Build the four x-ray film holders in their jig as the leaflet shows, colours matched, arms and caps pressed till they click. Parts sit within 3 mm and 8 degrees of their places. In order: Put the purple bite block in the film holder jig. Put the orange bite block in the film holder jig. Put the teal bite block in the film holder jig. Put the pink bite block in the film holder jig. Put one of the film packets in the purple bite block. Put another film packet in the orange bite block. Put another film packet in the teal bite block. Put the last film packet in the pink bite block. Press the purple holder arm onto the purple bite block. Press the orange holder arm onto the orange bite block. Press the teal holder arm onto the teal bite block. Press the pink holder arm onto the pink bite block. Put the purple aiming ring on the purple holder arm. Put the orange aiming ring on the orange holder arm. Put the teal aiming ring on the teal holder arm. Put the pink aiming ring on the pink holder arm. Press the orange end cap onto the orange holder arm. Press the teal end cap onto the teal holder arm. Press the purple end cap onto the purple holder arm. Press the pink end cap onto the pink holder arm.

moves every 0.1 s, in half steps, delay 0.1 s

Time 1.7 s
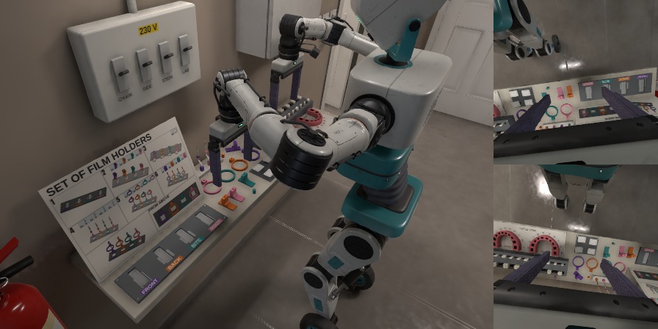C539 R537636499500600500441500419128e583588556 L496646422500600500441500419128e527580354

hold
hold
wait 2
L500504500
L502510499502500499500
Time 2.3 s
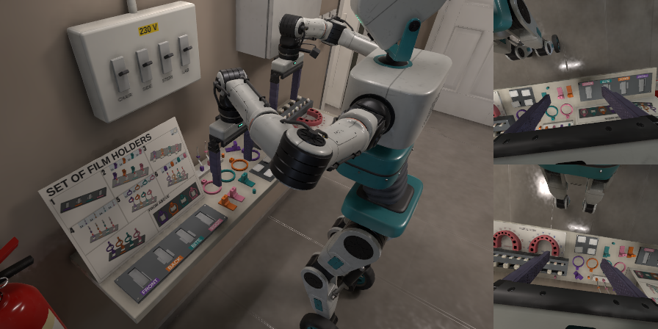C539 R537636500500600500441500419128e583588556 L496646422500600500441500419128e527580354

L504518500503498498500
L505524501505498497500
L506528503505500497500
L509534508506502499500e499538491
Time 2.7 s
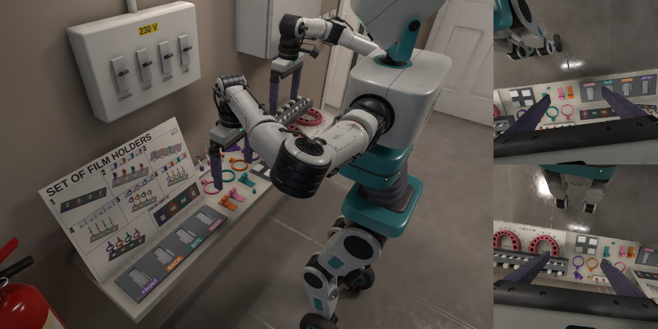C539 R537636499500600500441500419128e583588556 L497650422502600503442503419128e527586352

L515538517508504498500e494548497
L517542525507506496500e488550500
L519544533507508496500e482554506
L524544541510510497500
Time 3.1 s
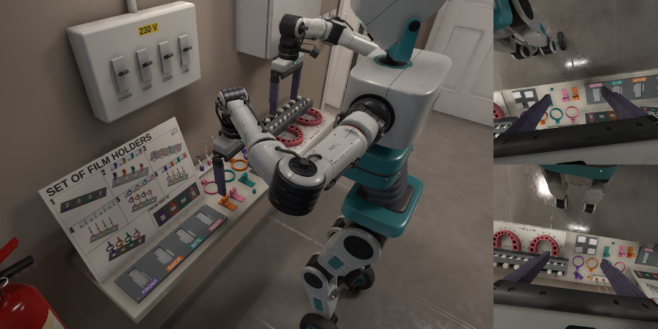C539 R537636499500600500441500419128e583588556 L500659427504600508439509421128e525597352

Re502500499 L527540551508514498500e478552518
L531538558507518500500e469556527
L535534568508524502500e463550540
L536530567505524501500e463540540
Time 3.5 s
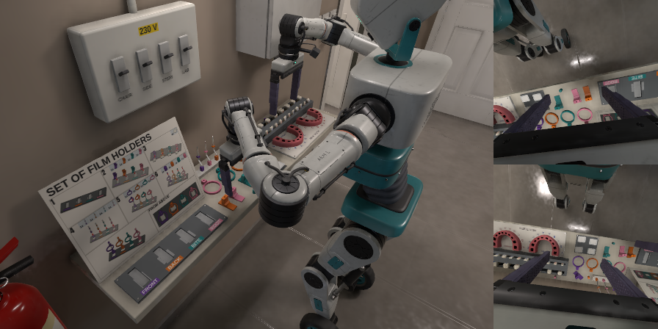C539 R537636499500600500441500419128e583588556 L506668438506599514430514430128e518609358

L534524563505526504500e464528542
L534520559504526507500e464518546
L533516553502526508500e465506543
L530512547502526508500e468504549
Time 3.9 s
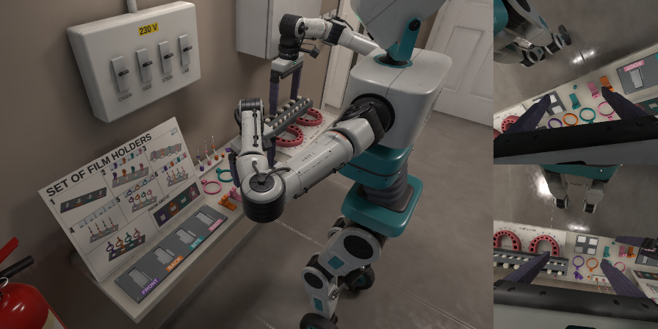C539 R537636499500600500441500419128e583588556 L513673452505599515417513445128e510613368

L529508541502526511500e471498545
L524508533500524512500e474492543
L518506527499520510500e477488541
L514504520498516508500e481488532
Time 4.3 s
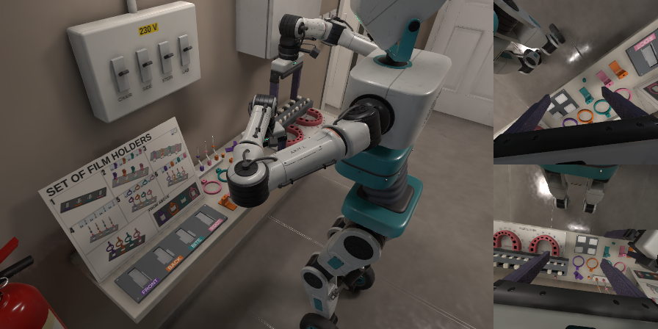C539 R537636500500600500441500419128e583588556 L519675460500599514408506462128e504612378

L511504515500514507500e487488526
L508502509499510505500e489488518
L505500504500506504500
L502500503501504502500
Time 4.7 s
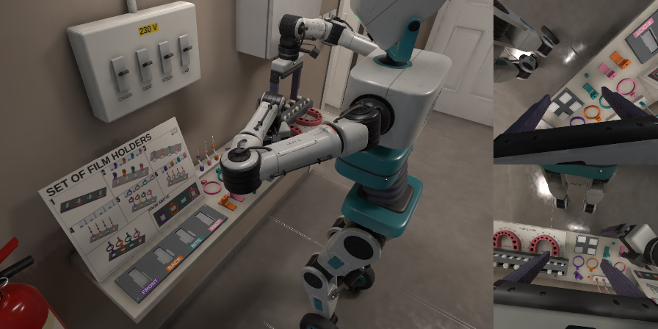C539 R537636500500600500441500419128e583588556 L521675463497599513405501470128e502610382

hold
hold
hold
R512500509e511488512 L494500513
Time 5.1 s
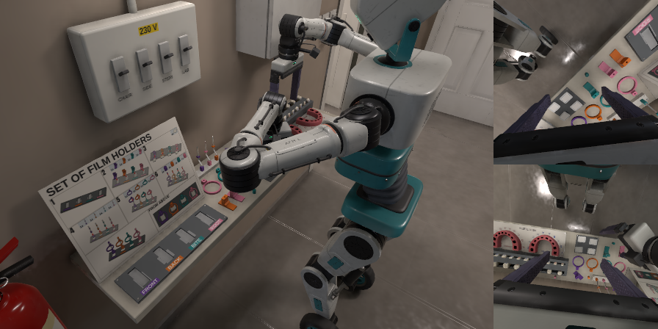C539 R537636500500600500441500419128e583588556 L521675463496599514404500472128e502610382

R527500519e529470527 L485500530
R552502537e552462546 L473502557
R571506551e568478562 L461504580498500501460
R584512560 L455508593498500501460
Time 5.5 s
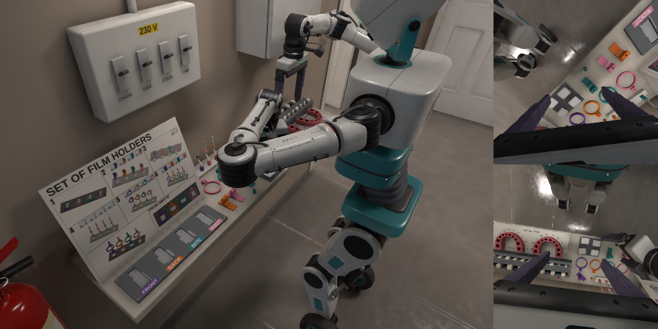C539 R545636505500600500441500419128e593582566 L517676472496599513404500471128e498611394

R587516563 L452514597501500502460
R587518563 L451516598
R587520563 L451516598501500502460
R588520564 L452516600501500502460
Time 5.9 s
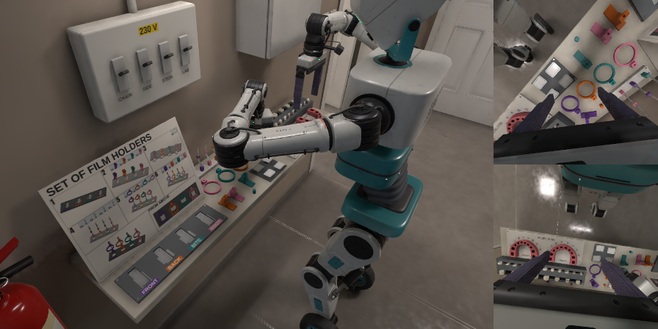C539 R564640519499600500441499419128e612587579 L506679493497599512404500472087e496614414

R588520564e606522540 L453516599503500501460
R585520559e611522532 L454516596503498501461
R578518554e607520521 L457516585
R557514543 L470520557502500503500
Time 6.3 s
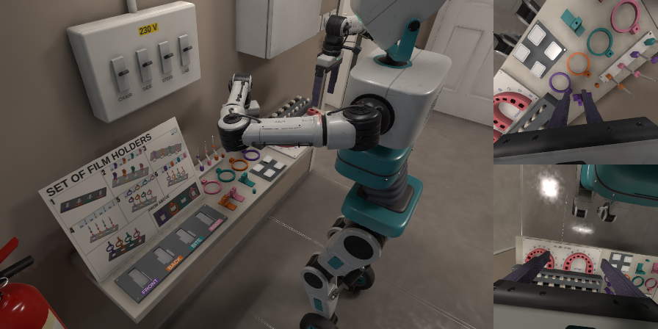C539 R582644532499600500441499419128e636592587 L496682514497599512404501471020e499615433

R536508526 L486522527
R518502511 L493516508
hold
hold
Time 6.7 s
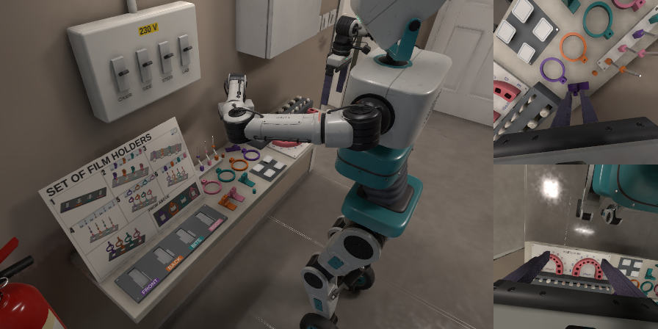C539 R589645537500600500441499419128e644593587 L493686520496599513404500471020e500616436

hold
L502510499
L503518501500502500500
L503524501
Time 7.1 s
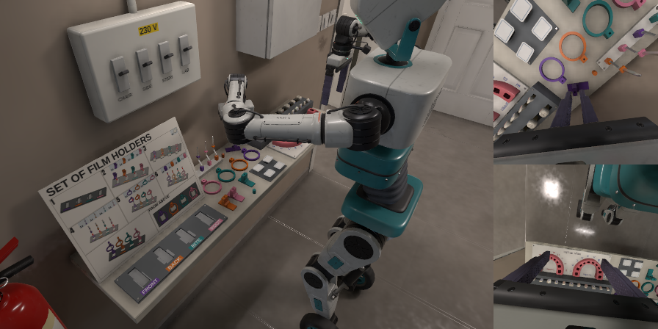C539 R589645537500600500441500419128e643593587 L493687520496599513404500471020e500617436

L503526501
L500524500
L500518500
L500510500
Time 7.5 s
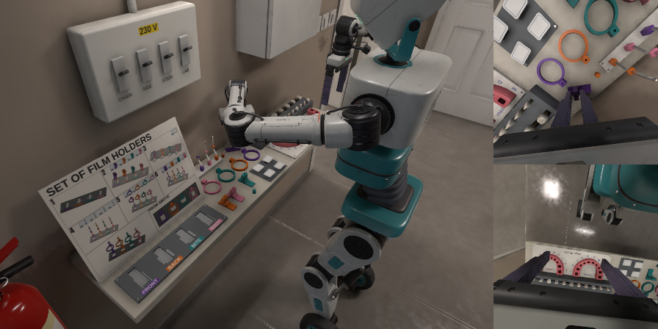C539 R589645537500600500441500419128e643593587 L494692520496599513404500472020e501620437

L500504500
hold
L500500500500500500480
hold
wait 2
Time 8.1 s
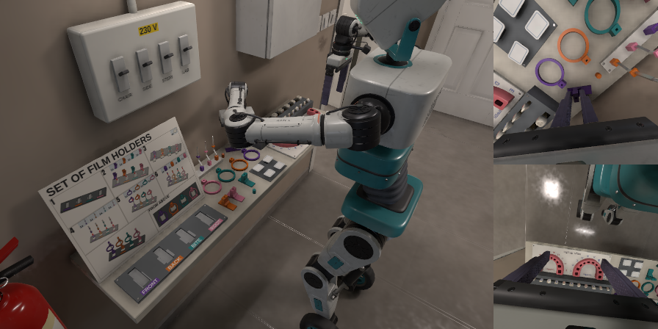C539 R589645537500600500441500419128e643593587 L494693520496599513404500472020e501620437

hold
hold
hold
hold
L499486498500498500500e495486496
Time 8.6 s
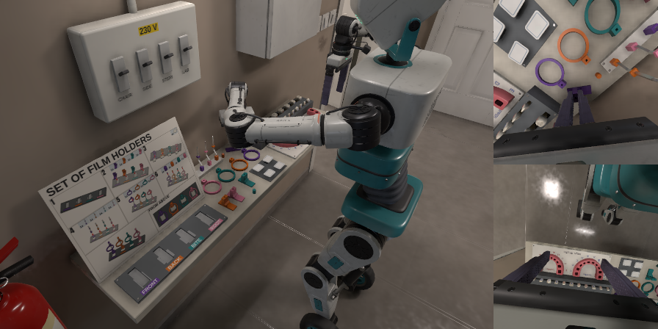C539 R589645537500600500441500419128e643593587 L494693520496599513404500472011e501620437

L498468492500494500500
R500500500 L494450474500484500500
L489440453500474500500
L483446436499466498500
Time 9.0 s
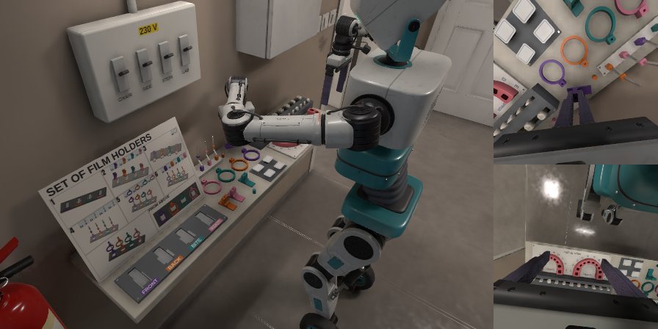C539 R589645537500600500441500419128e643593587 L492684515494599513408499461011e498615431

L482460425499464498500
L481476416499462498500
L479490408499462498500e492486419
L477498405499464498500e497488416
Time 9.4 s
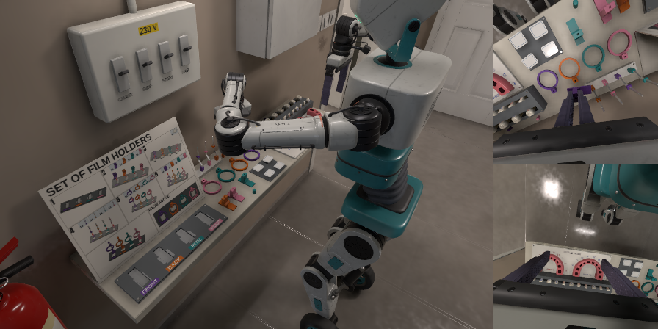C539 R589645537500600500441500419128e643593587 L488678496491599511423500437011e496612414

L477500405497464499500
L479500404497464499500
L476500403500464500500
L474500404500462500500
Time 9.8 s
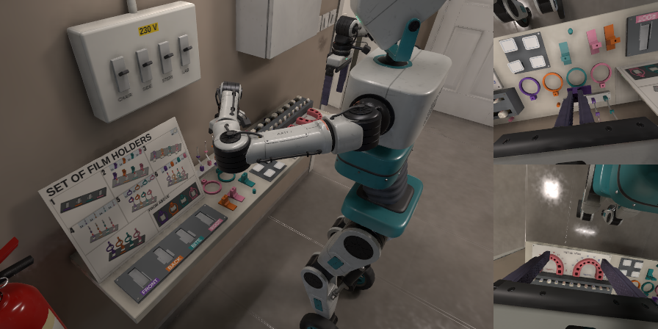C539 R589645537500600500441500419128e643593587 L483677475488599508443500418011e498611395

L473500405499462498500
L467500408497464499500
L462500411497464499500
L456500412500464500500
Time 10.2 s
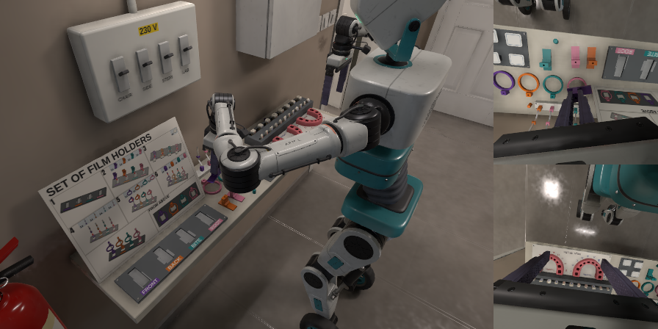C539 R589645537500600500441500419128e643593587 L477677457487599505465500406011e502610383

L451500413500464500500
L451502413498462501500
L452504414498462501500
L452506414500464500500
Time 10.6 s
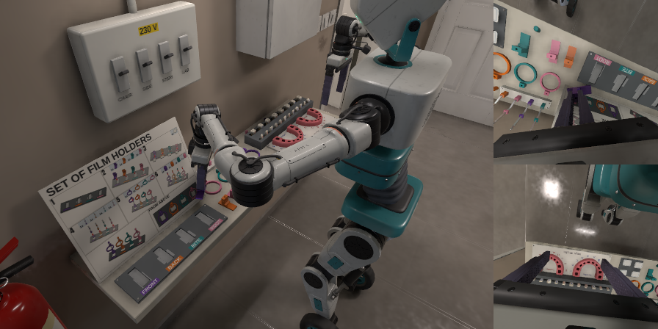C539 R589645537500600500441500419128e643593587 L466678436486599500496500400011e509608369

L452510414500464500500
L452512414498464501500
L452512414498462501500
L452510414500462500500
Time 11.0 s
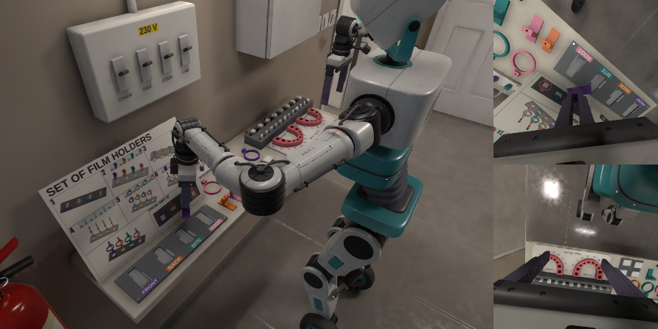C539 R589645537500600500441500419128e643593587 L456680417487599496524499403011e513607363

L452510414500464500500
L452512414498464501500e505494493
L454512413499464503500e501490495
L452510414499464503500e500496500
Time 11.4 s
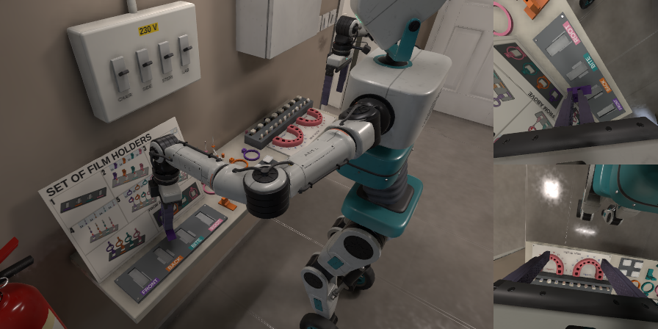C539 R589645537500600500441500419128e643593587 L445683398489599493550500413011e515606361

L452510414498464501500
L453512416498464501500
L454512418498464501500
L460514426498468501500
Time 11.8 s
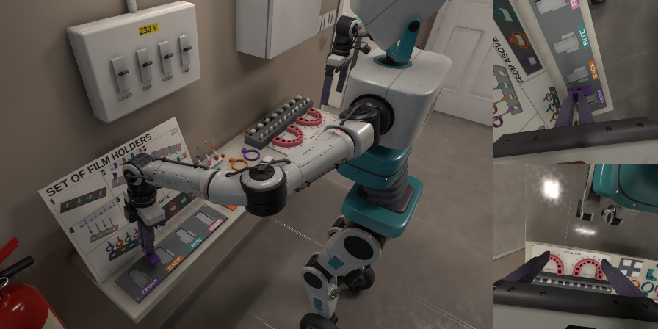C539 R589645537500600500441500419128e643593587 L435685379492599490572499431011e512607364

L468516440499474503500
L481520467499486503500
L494520490
L499514498
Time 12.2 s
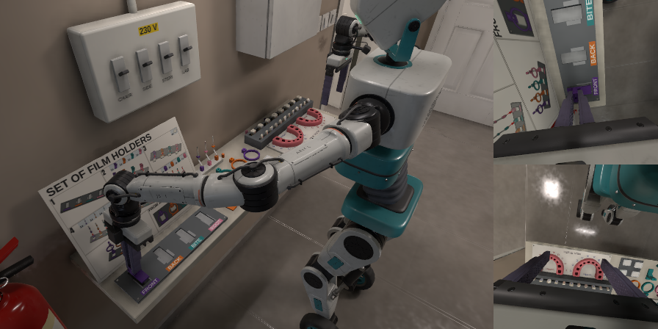C539 R589645537500600500441500419128e643593587 L431689370492599489580500440011e510609368

L500504500500500500500
L499500503
hold
hold
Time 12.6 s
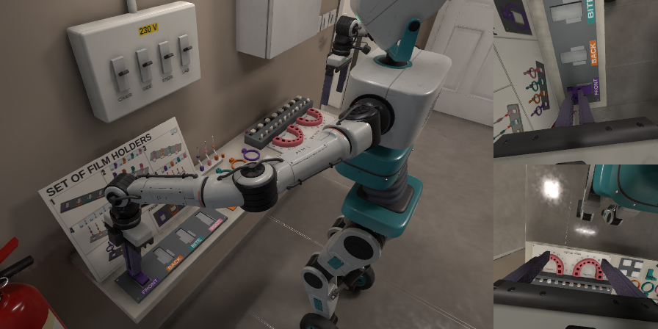C539 R589645537500600500441500419128e643593587 L431690371492599489580500440011e509610368

L501504502
L501508502
L498512501
L500512500
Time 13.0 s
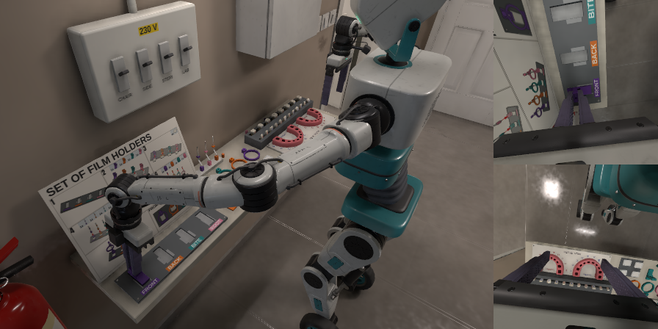C539 R589645537500600500441500419128e643593587 L431691371492599489580500440011e509610369

L501510502
hold
hold
L501502502500500500510
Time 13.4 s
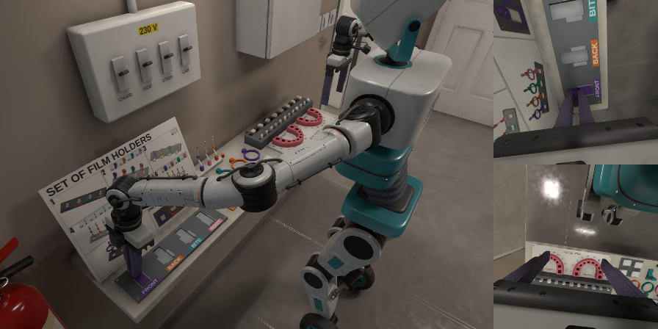C539 R589645537500600500441500419128e643593587 L431692371492599488580500440011e509610369

L501502502500500500508
hold
L500500500
L499490498
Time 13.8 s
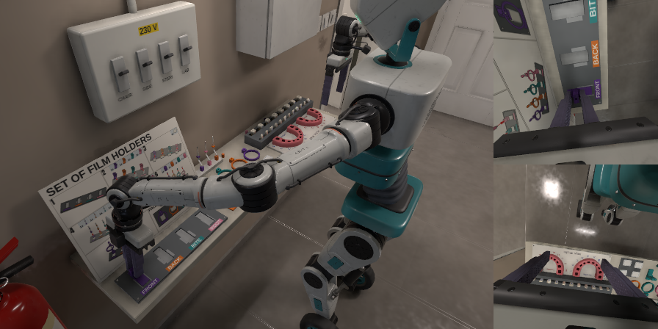C539 R589645537500600500441500419128e643593587 L431692371492599488580500440019e509610369

L500476500
L507466508500504500500
L518458522502514499500
L529458538502526499500
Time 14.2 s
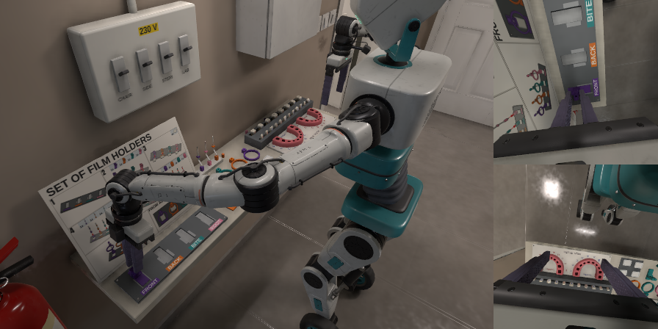C539 R589645537500600500441500419128e643593587 L432686373491599489577500436019e511608366

L541470550502532496500
L547484556502536496500
L548492558502536496500
L549498560502536496512
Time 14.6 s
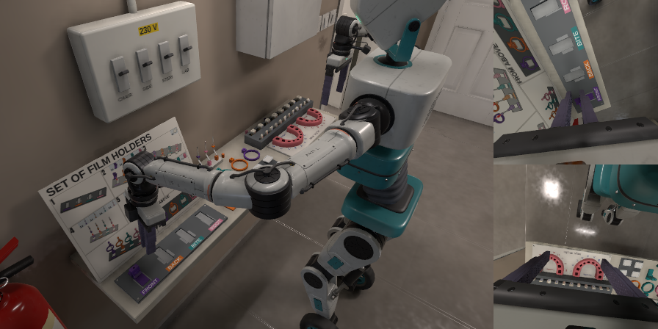C539 R589645537500600500441500419128e643593587 L442681385490599493558500419019e516605359

L550500561502536496500
L550500561502536496500
L549500560503536494500
L549500560501536495500
